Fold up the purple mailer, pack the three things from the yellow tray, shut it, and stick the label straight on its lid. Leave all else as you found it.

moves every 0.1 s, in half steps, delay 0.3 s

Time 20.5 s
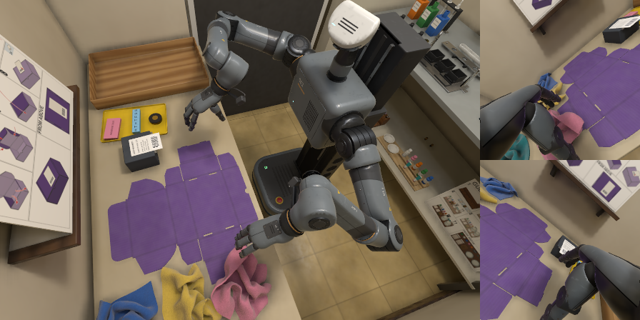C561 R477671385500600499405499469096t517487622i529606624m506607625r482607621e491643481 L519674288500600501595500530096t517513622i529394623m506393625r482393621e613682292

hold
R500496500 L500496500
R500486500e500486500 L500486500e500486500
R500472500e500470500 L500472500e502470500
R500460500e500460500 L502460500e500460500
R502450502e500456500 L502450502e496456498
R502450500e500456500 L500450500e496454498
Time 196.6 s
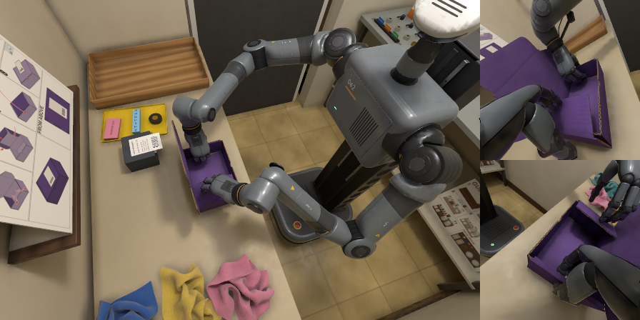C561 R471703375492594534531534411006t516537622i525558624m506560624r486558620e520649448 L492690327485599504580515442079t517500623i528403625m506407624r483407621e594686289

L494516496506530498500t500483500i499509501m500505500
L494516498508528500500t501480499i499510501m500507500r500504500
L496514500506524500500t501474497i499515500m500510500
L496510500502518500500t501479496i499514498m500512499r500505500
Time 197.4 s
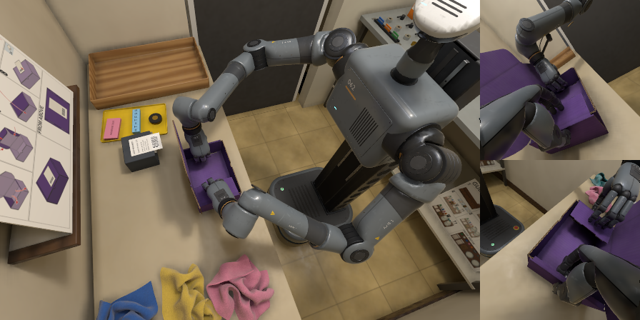C561 R472704375492594534532534412006t517537622i525559624m506560624r486558620e520649448 L490696326490598518549521415039t518475623i526421625m506417624r484413621e588681285

L494510502500516500500t500496500m500503500
L494510502500514500500t500496500m500503500r500502500
Rt506529485i500490497m500496499 L494510500494510498500t500495500i500504500m500501500r500504500
L494510496488506494500t500497500i500502500r501506500
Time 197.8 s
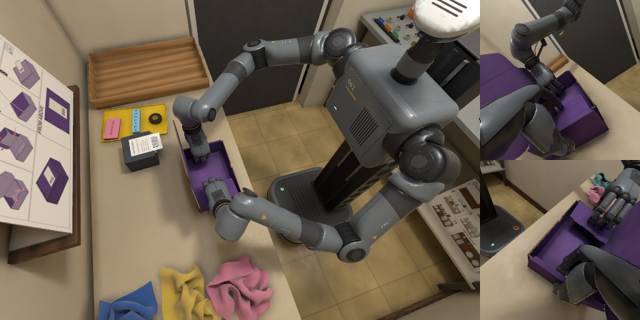C561 R472704375492594534532534412006t517537622i525559624m506560624r486558620e520649448 L489697327491597521538522410057t516492623i527418625m506419625r484418621e584679285

L494510494484504494500t500494500i500503500m500501500
L494510496484504494500r500503500
L492510496484502494500
L492512494486502494500
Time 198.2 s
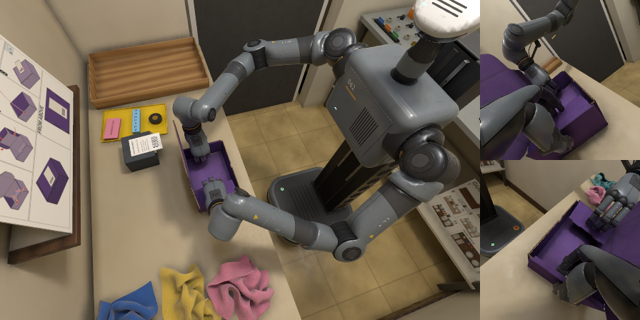C561 R472704375492594534532534412006t517538622i525559624m506560624r486558620e520649448 L488698327494598518530519406048t517486624i526422625m506421624r485423621e580676286

L496516494488502496500
L500522492492500498500t500496500i500505500m500505500r500503500
L502522492t500496499r500504500
L500520492t500496499m500505500r500505500
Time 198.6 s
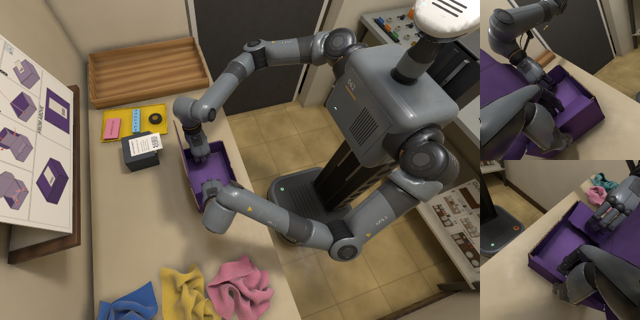C561 R472704375492594534532534412006t517538622i525559624m506560624r486558620e520649448 L487700326498600507528507404043t517482624i526423625m506422624r485426621e576673286

L496518490t500496500i500505500m500504500r500504500
L494516488t500497500r500502500
Lt500497500i500504500m500503500r500502499
Rt506530485r500497499 Lt500496499i500505499m500504500
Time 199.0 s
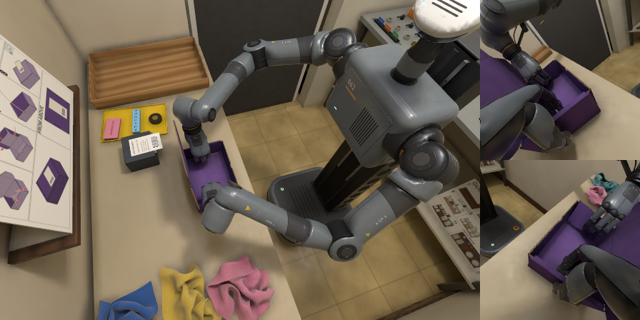C561 R472704375492594534532534412006t517538622i525559624m506560624r486558620e520649448 L487704325499600503528503404034t517477623i526426625m506427624r485430621e577673286

L498502498500500500500t501495499i500506499m500505500
Lt501494499i499506499m500505499
L500500498t500494499i499506499m500504499
Lt500494499i499507499m500504499
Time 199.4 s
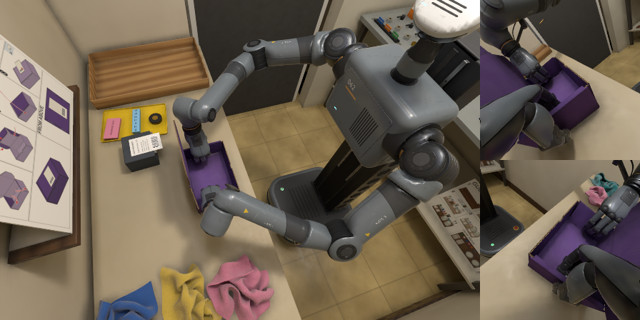C561 R472703375492594534532534411006t517538622i525559624m506560624r486558620e520649448 L486706324499600503528503404028t517474623i526429625m506429624r485431621e576673286

Lt500494499m500505499
Lt501493498i499507498m500505499
Lt501492498i499508498m500505499r500501500
Lt501491498i499508498m500505499
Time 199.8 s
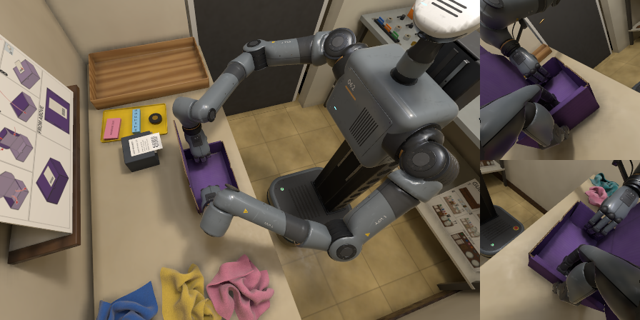C561 R472703374493594534532534411006t517538622i525560624m506560624r486559620e520649448 L486706323499600503528503404018t517468622i525433624m506433624r486432620e576673286

Lt501490497i499508498m500505499
Lt501489497i499509498m500506499r500501500
Lt501487496i499510497m500506498
L500498498506500502500t502486495i499511497m500507497r500501500
L500498496516500504500t502485495i499511497r500501500
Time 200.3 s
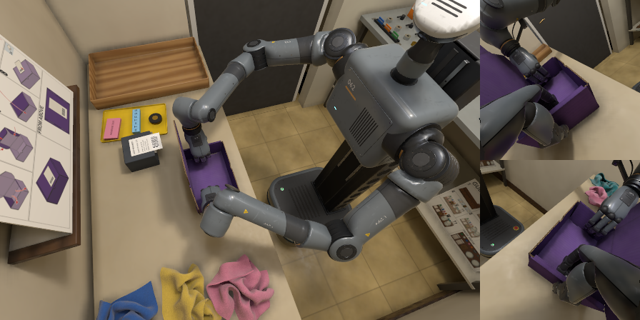C561 R472703374493594534532534411006t517538622i525560624m506560624r486559620e520649448 L486706323499600503528503404014t517466622i525436624m506436624r486433620e577673286

L500496496522500505500t502484495i499512497m500507498r500502500
L502496496524500507500t502483494i499512496m500508497
L502496496518500507500t502482494i499513496r500502500
Lt503482493i499513495m500508497r500502500
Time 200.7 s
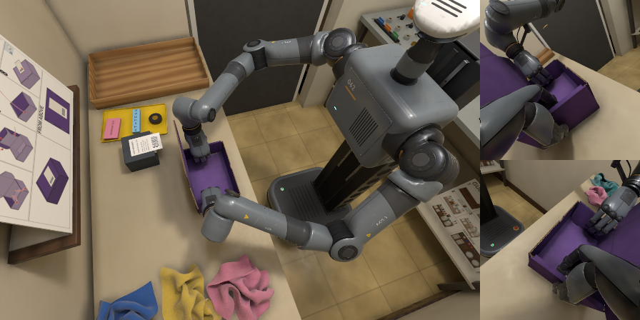C561 R472703374493594534532534411006t517538622i525560624m506560624r486558620e520649448 L486706323497599511527511405012t517465622i525437624m506437624r486434620e578674286

R500504500 Lt503482493r500502500
Lt503481492i499511496m500506498r500502500
Lt504480492i499512496m500506498r500502500
R504504492 L500498494502502500500t504479491i499513496m500507498r500502499
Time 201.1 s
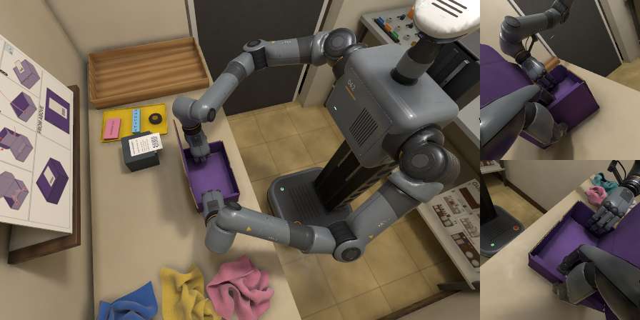C561 R471703375493594534531534411006t517538622i525560624m506560624r486558620e520649448 L486706322493598521527522406004t517462621i525441623m506441623r486437620e580676286

R507504476 L503496480t504477490i499514495m500508497r500503499
R509504464504502502500 L507496468t504476489i499515494m500509497
R511504460 L507498462500502500500t504474488i499516493
R511504460502502500500 L507498462
R511504462t505530484i500490497 L507498464
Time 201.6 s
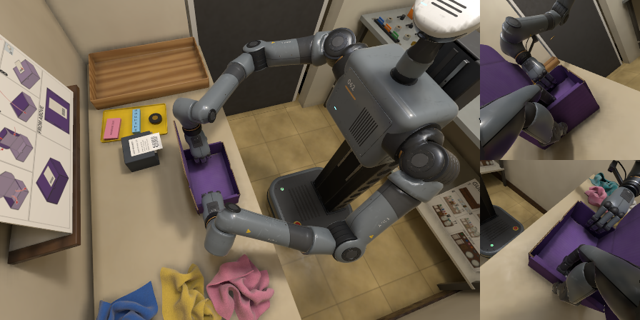C561 R472704373493594534531534411006t518538622i525559624m506560624r486558620e519650446 L487706321494597522526523406004t517462622i525442624m506442624r486439620e580676285

R511506462502502502500 L507498464500502500500
R511506460 L507498464
R509504468 L505496472
R506504484504502500500 L502496486
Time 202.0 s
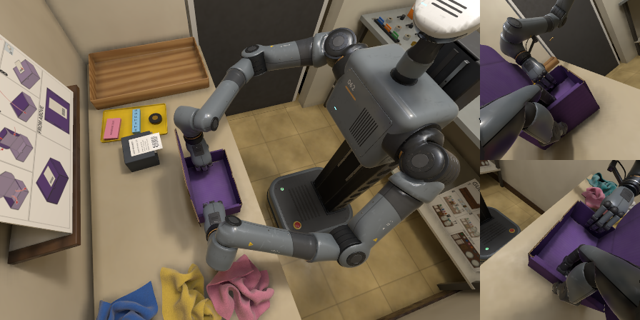C561 R474703364493594534530534411006t517538622i525559624m506560624r486558620e518651441 L488706312494597522526523406004t517462622i525442624m506442624r486440620e582674282

hold
L498498504
hold
R500504500496500500500 L498498504492500496500
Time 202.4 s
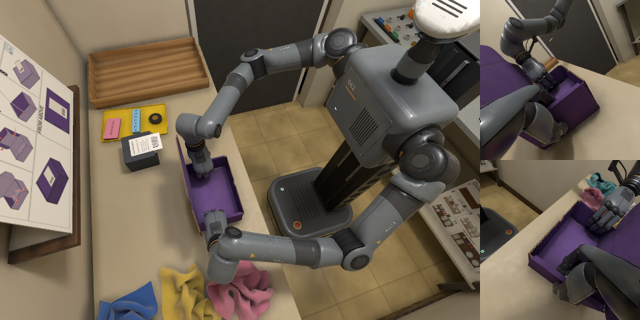C561 R476703358493594534529535411006t517538622i525559624m506560624r486558620e518651437 L490706306494597522525523406004t517462622i525442624m506442624r486440620e582673280

R500504502486500500500 L498500506480500493500
R500504504480500499500 L498500508470500491500
R500504504478500499500t505531483i500490497 L498502510466500489500t505474487i499515494r500501500
R500504504482500499500 L496502510466500489500
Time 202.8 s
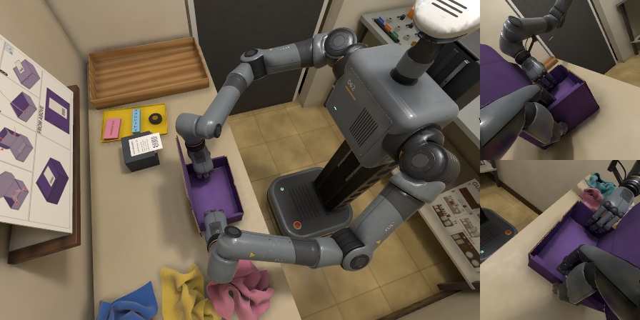C561 R476703358494594532530533410006t517538622i525559624m506560624r486558620e518651437 L489706306495598519525520405004t517462622i525442624m506442624r486440620e582673280

L496504508468500489500
Rt503516493i500494498m500497499r500497499 L498504506474500491500t503485495i500507498m500504499
Rt500499500i500499500m500499500r500499500 Lt500499499i500499500m500499500
Rt500499500i500501500m500501500r500501500 Lt500500499i500498500m500498500r500499500
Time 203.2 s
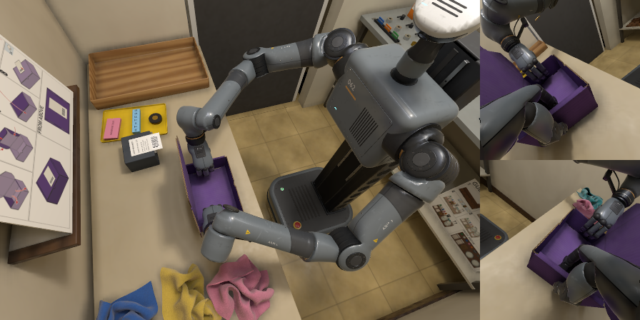C561 R476703359494598517530518406004t517540621i525560624m506561624r486560621e520654443 L489706306502600495526495403004t517463622i524443624m506443624r486441619e578670280

Rt500499500i500502500m500502500r500502500 Lt500500499i500497500m500497500r500497500
Rt500499500i500502500m500503500r500503500 Li500497500m500497500r500497500
Rt500498500i500502500m500503500r500503500 Lt500501500i500497500m500497500r500496500
Rt500489501i501509500m500509500r499508500 Lt500509501i501491501m500491501r499491501
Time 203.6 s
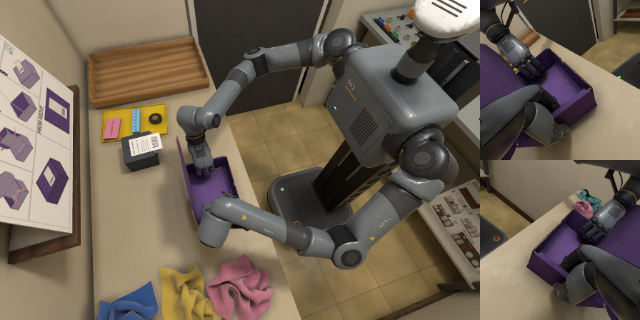C561 R476704358495598517530518406008t517537622i525561625m506561624r486560621e521654443 L489706307506599484525483405007t517466623i525442624m506442624r486441620e576668280

Rt501486501i501510500r499508500 Lt500511501i501490501m500490501r499491501
Rt501487501i501509499 Li501493501
Rt500495501i501505499 Lr500498501
Rt500500501i500499500
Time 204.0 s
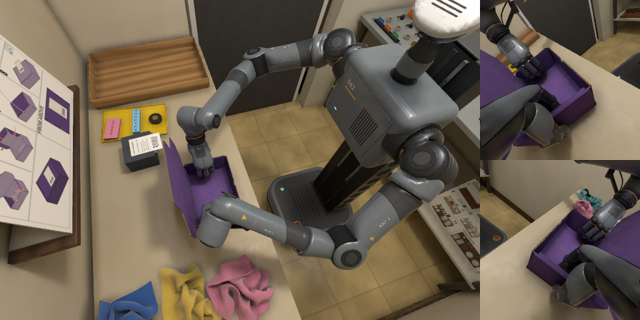C561 R476704358495598517530518406017t516532622i525566625m506566624r486565621e521654444 L489706307506599484525483405015t517468622i525437624m506437624r486435620e576668280

Ri500497501
Ri500496501
hold
hold
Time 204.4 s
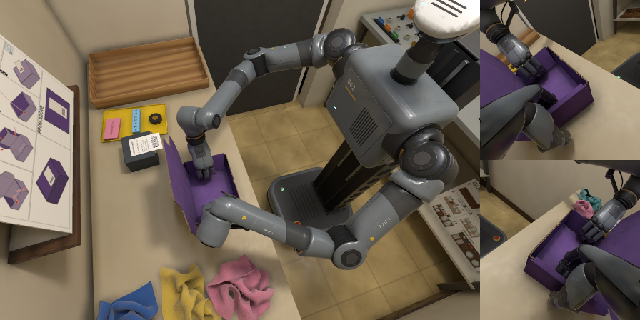C561 R476704358495598517530518406035t517522623i526574624m506572624r485571621e521654444 L489706306506599484525483405031t517477623i526430625m506429625r485429621e576668280

hold
Lt500496501i499506500m500505500r501506500
Ri500498499
Lt500495500i500501499m500502500r501506500
Lt500495500m500498500r501506500
Lt500495500m500498500r500501500
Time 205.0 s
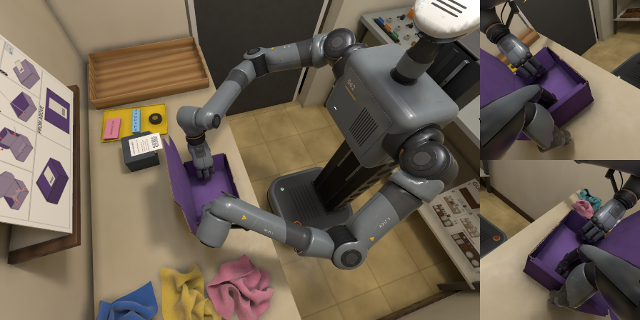C561 R476704358495598517530518406033t517523624i526571625m506572624r485571621e521654444 L489706306506599484525483405030t517476623i526430625m506430625r485431621e576668280

Lt500495500i500499500
Ri500498500 Lt500495500i500499501r500500499
Lt500495500
Lt500495500i500499500
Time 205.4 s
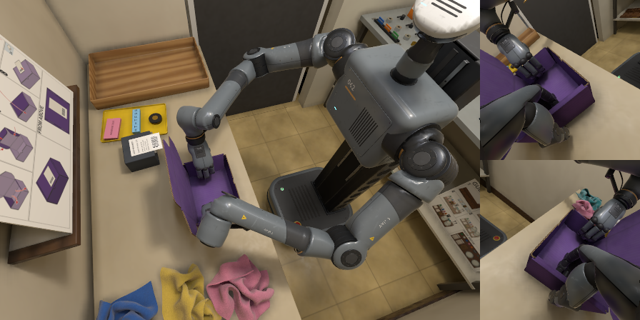C561 R476704358495598517530518406032t517523624i526571624m506572624r485571621e521654444 L489706307506599484525483405022t517470624i525431624m506431625r486436622e576668280

Rm500499500 Lt500495500
Lt500495500
Rm500499500 Lt500495500
Lt501493497i500505499m500503499
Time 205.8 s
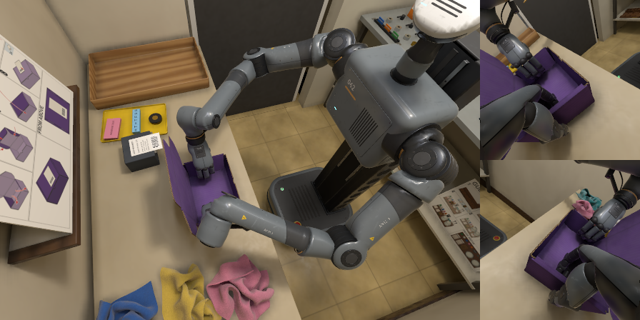C561 R476704358495598517530518406032t517523624i526571625m506572624r485571621e521654444 L489706306506599484525483405017t517464624i526430625m506431625r486435621e576668280

Lt502483493i499512498m500507498r500503499
Lt504474487i499517496m500510497r500505499
Ri500499500 Lt504474486i499516495m500510497r500505498
Lr500505498
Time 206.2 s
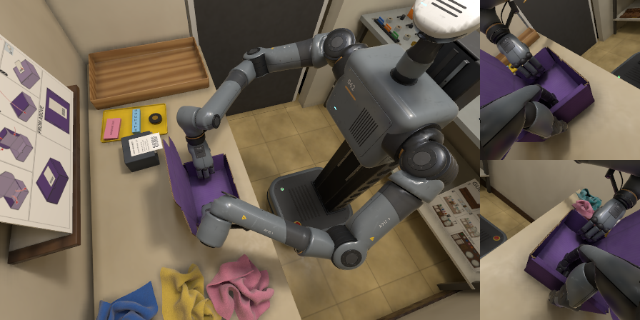C561 R476704358495598517530518406032t517523624i526570625m506571624r485571621e521654444 L489706306506599484525483405010t517458623i526431624m506432625r486435621e576668280

Lt504474486
Li499515495r500504499
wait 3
R494500498
R486500496i500500501
R480500495
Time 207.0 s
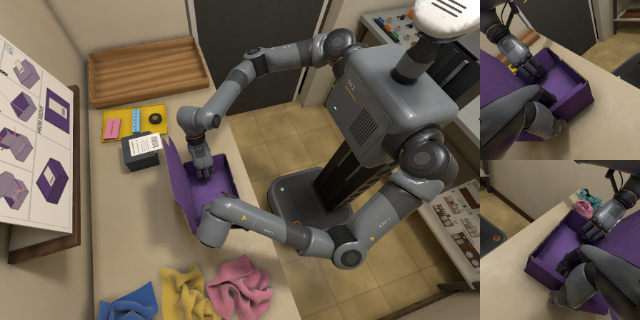C561 R476704358495598517530518406031t517523624i526570625m506571624r485571621e521654444 L489706307506599484525483405004t517455622i525435624m506435624r486436621e576668280

R478500493498500500500
R484500494i500499499
R492500498
hold
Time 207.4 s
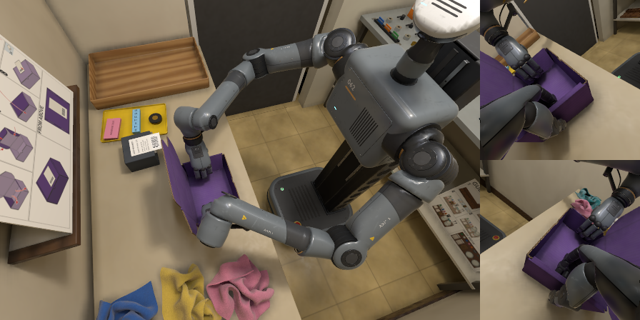C561 R473704358495598517530518406032t517523624i526571626m506571624r485571621e520654441 L489706307506599484525483405004t517455622i525434624m506435624r486436621e576668280

hold
Rt500506500r500495500
hold
Rt500505500r500495500
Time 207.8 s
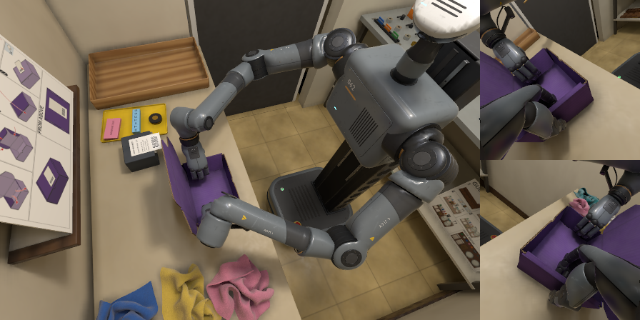C561 R471704357495599516530517406032t517523624i526571625m506571624r485571621e519654439 L489706307506599484525483405004t517455622i525434624m506435624r486436621e576668280

Rt499500500r500499500
Rt501511497i500494499m500497499r500498499
Rt502523492i499487497m500493498r500496499
Rt503531487i499483495m500491497r500495498
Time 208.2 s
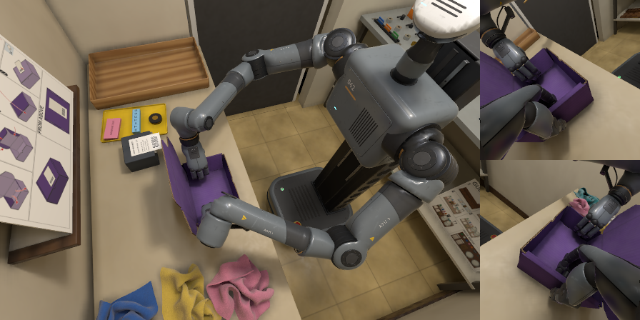C561 R471704357495599516530517406027t517527624i526570625m506571624r486567621e519654439 L489706306506599484525483405004t517455622i525434624m506435624r486436621e576668280

Rt503526489r500496499
Rt503522490i499489496m500495499
Rt503520491i499489496
Rt503521491i499488496m500496499r500498500
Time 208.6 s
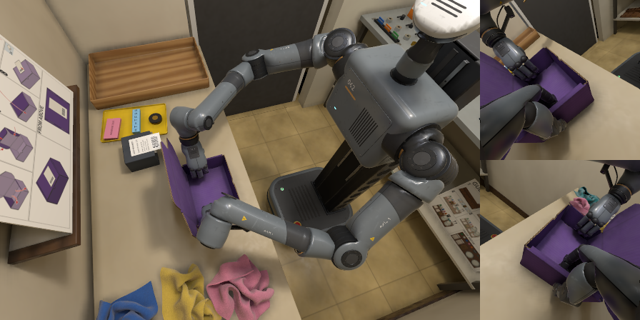C561 R470704358495598517530517406007t517539621i525561623m506563622r486563620e519654440 L489707306506598484525483405004t517456622i525436624m506436624r486437621e576668280

Ri499488496m500496499
Rt504522491i499487496m500495499
Rt504523490r500498500
Rm500495498
Rm500495498r500497499
R504498492500500500500
hold
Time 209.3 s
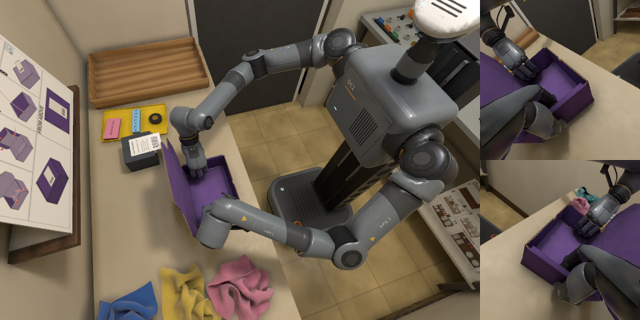C561 R471704358495598517530517406005t517539621i525560623m506561623r486561620e519654440 L489707306506598484525483405004t517456622i525436624m506436624r486437620e576668280

Lt506473486m500507497
R504496494m500495498
hold
hold
hold
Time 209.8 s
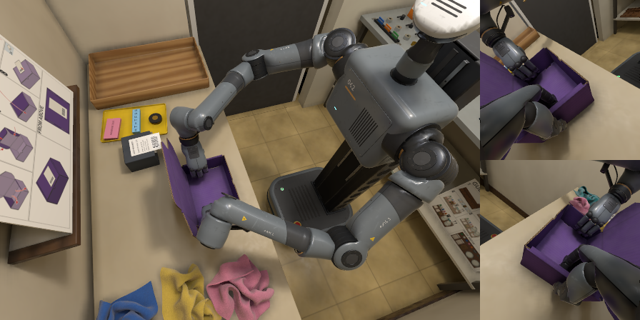C561 R471704358495598517529518406005t517539621i525559623m506561623r486561620e519654440 L489707306506598484525483405004t517456623i525436624m506436624r486437620e576668280

Rt504523490 Lt502486494i499507498m500503499r500501500
Lt499500500i500501500m500501500r500500501
R504498494m500494497 Lt500501500i500499500m500499500r500499500
Lt500501500i500498500m500498500r500498500
Li500497500m500497500r500497499
Lt501499499i500497500m500496500r500496500
Lt501512499i501491500m500491500r499491500
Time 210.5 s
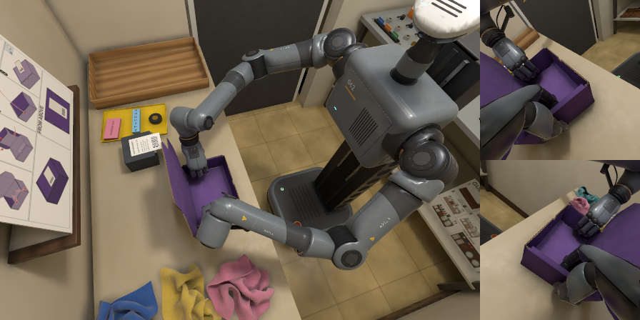C561 R471704358495598517530518406004t517539622i525560623m506561623r486561620e519653440 L489707306506598484525483405008t517460624i525435624m506436624r486437621e576668280

Lt501517499m500493501r499493500
Lt500517499i500495501m500497501r500497500
Lt499507500r500501500
Rt504521491m500493497r500497499 Lt499500501
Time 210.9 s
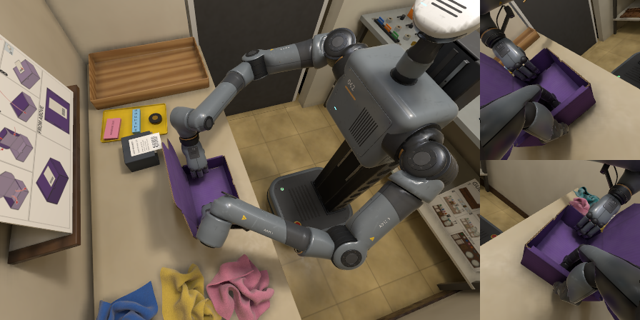C561 R471704357495598517530517406004t517540621i525560624m506561623r486561620e519654440 L489707306506599484525483405019t517465624i526430624m506430624r485432621e576668280

hold
Rt504522490i499485494m500491496
Lt500499500
hold
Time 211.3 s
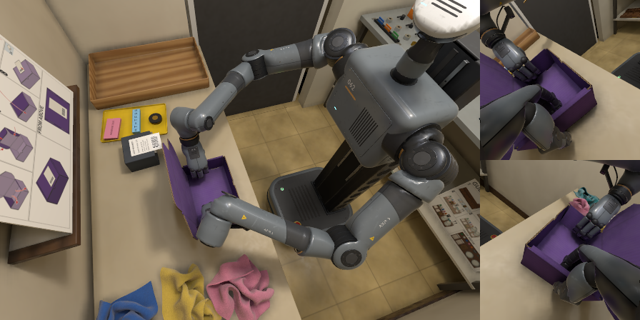C561 R471704357495599516530517406004t517540621i525560624m506561623r486561620e519654439 L489706307506599484525483405037t517479623i526425625m506427625r485429621e576668280

hold
L500484500m500500499
L500454500
L506438500504498502500t500503500i500498500m500498499r500497500
L514440502510494506500m500497500
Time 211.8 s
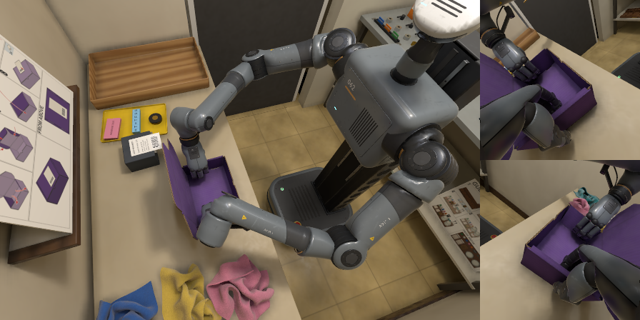C561 R471704357495599516530517406004t517540622i525560624m506561623r486561620e519654439 L489705307506599484525483405035t517477624i526425625m506426625r485429621e576668280

L522452499516490508500t500502500
L526458499522488507500
L523466521520490507500t500497500i499506500m500504501r500503500
Rt504522491i499486495m500491496 L516474560514494506500
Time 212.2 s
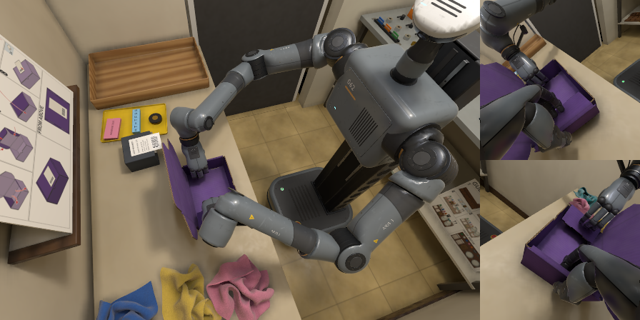C561 R471704357495599516530517406004t517540622i525560624m506561623r486561620e519654439 L491694307503599489529489405040t517480624i526423625m506424624r485427621e577667278

L511478586510498502500t500498500m500505500
L509480594508500502500t500494499i500503499m500501499
L505484594508500502500t500500499i500501500m500502500
Ri499485494m500490495r500497499 L499490592508500502500t500501500m500501500
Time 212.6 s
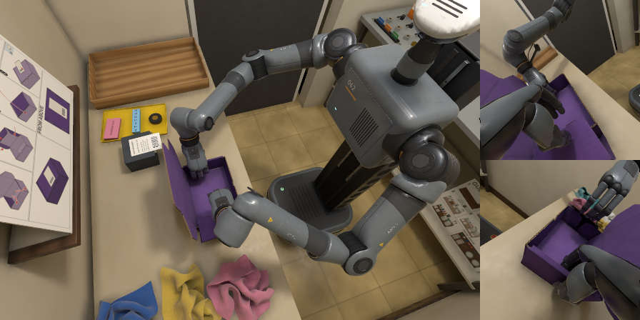C561 R471704357495598516530517406004t517540622i525560624m506561623r486561620e519654439 L495686318499600504535504406033t517477624i526429625m506428625r485429621e582672279

L487496590508500504500
L477506591510500504500
L469512589510500504500
L467514587510500504500
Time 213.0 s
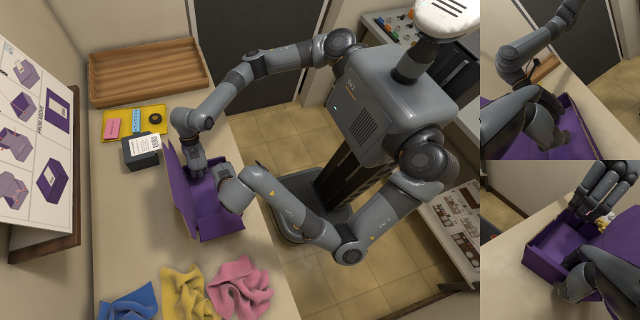C561 R471704357495598517530517406004t517540622i525560624m506560623r486561620e519654439 L495683336497600508535509407031t517476623i526430625m506429625r485429621e580674283

L474512567508500504500
L487506528
L498502504
hold
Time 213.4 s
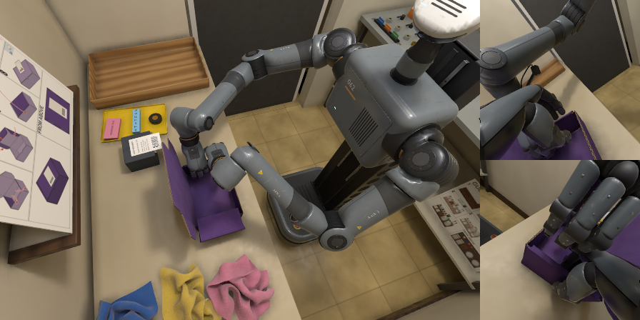C561 R471704357495598517530517406004t517540622i525560624m506560623r486561620e519654439 L489686356495599515535516408031t517477624i526430625m506429625r485429621e574675293

hold
hold
L508516496500506500500
L514532492500512500500
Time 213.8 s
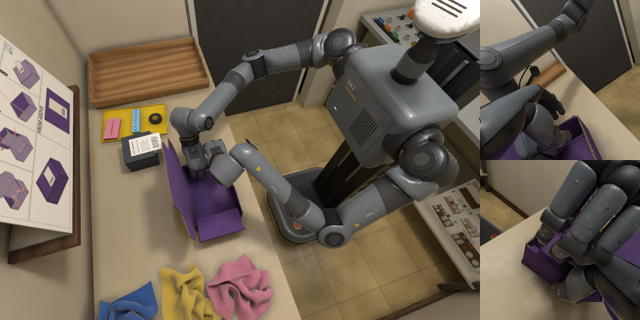C561 R471704357495598517530517406004t517540622i525560624m506560622r486560620e519654439 L488686358494598516535517408031t517477624i526430625m506429625r485429621e573675295

L510530494500510500500
L504520498
Rt503521491m500489494r500497499 L502516502
L500516500
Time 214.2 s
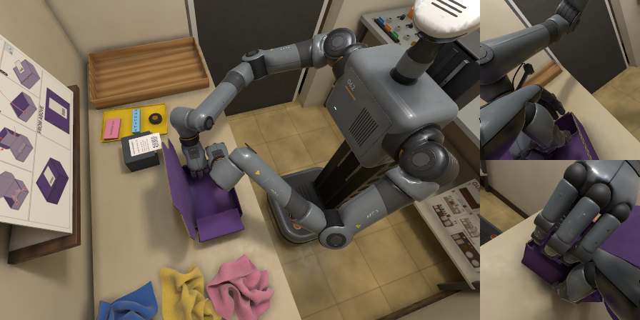C561 R471704357495599516530517406004t517540622i525560624m506560622r486560620e519654439 L490691357495598517530517406031t517477624i526430625m506429625r485429621e574676294

L500520500i500499500
L500526498
Li500499500
Rt502517494i499489496m500492497 L498526498
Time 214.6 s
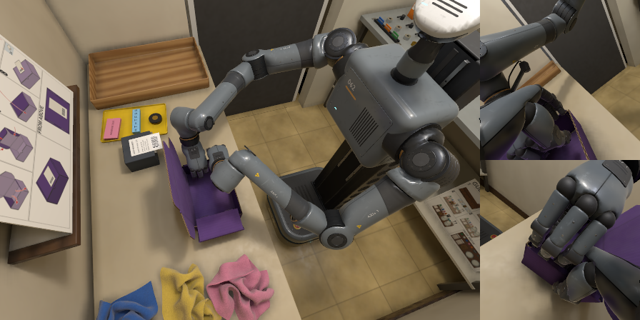C561 R471704357495598516530517406004t517539622i525560624m506560622r486560620e519654439 L490692357494598517528518406031t517477624i526430625m506429625r485429621e575677294

Rt501506498i500496499m500497499r500499500
Rt500501500i500499500m500499500 Li500499501
Ri500499500 L500524500
hold
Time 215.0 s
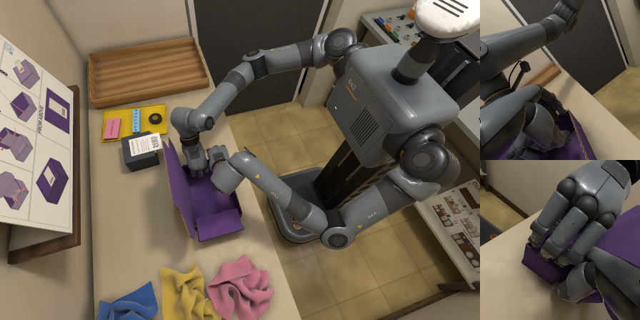C561 R471704357494598516530517406005t517539623i525560624m506560622r486560620e519654439 L490693357494598519528520406031t517477624i526430624m506430624r485429621e575677294

Rm500499499
Lm500499501
hold
Rt501505498i500498499 Li500499502
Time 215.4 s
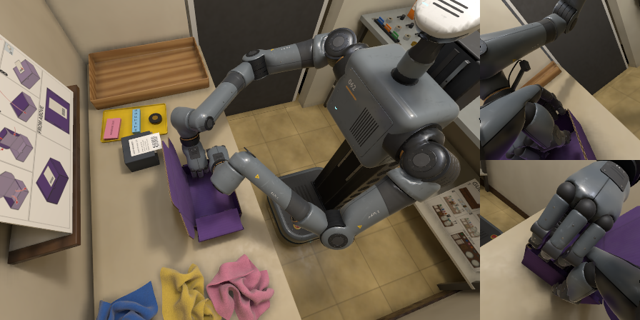C561 R471704357495598517530517406007t516537623i525561624m506560623r486559620e519654439 L490693357494598519529520406031t517477624i526430624m506430624r485429621e575677294

Rm500498499
Rt501506498i500498499
Rt502506498
Rt501502499i500499500m500504502r500502501 Li500498500
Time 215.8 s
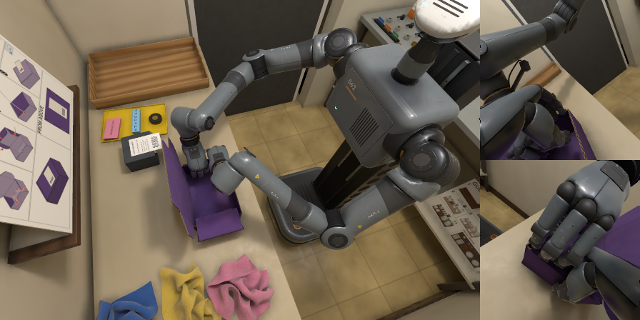C561 R471704357494598517530517406007t516537623i525560624m506560622r486559620e519654439 L490693357494598519529520406031t517477624i526430625m506429625r485429621e575677294

Rt501506499i500498500m500503502r500501501
Rt501510497i500495499m500501501 Lm500500499
R496502500t502511497i500494498r500499500
Rt501509497m500498500
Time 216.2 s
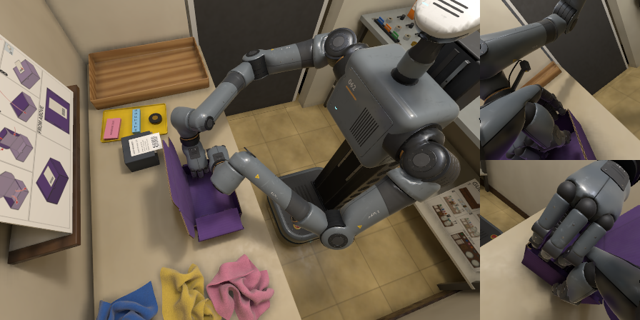C561 R471704357495598517530517406008t516537623i525561624m506562623r486561621e519654439 L490693357494598519529520406031t517477624i526430625m506429625r485429621e575677294

Rt501506498i500496499m500499500
Rt501504499i500497499
R496502500t501502499i500498499m500501500
Rt500501500
Rt500501500i500499500 L500524500i500498501
